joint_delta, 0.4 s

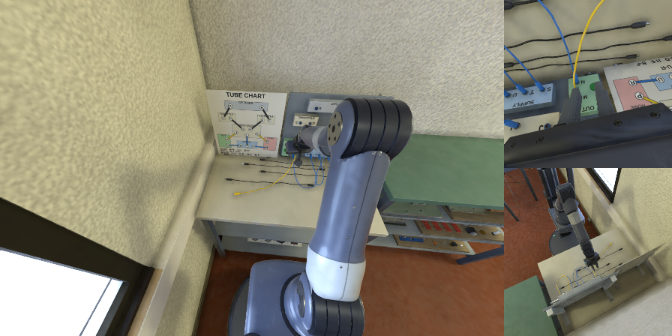R joints -1 39 85 11 26 -18, 640 27 913, 50 9 -86, -18 98 0, 24. Torso joints 463. Camera 19 162 1486, 66 7 -75, 11 -99 0

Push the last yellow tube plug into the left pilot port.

R455477575751551023500
